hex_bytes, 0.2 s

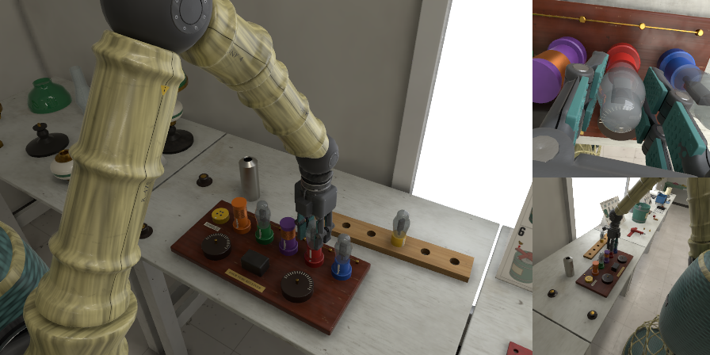R 75 731 710, -1 100 0, 71 0 -70, 37. Camera 852, -3 62 79, 100 5 0

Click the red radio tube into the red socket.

7FB7FC821800800800C7E
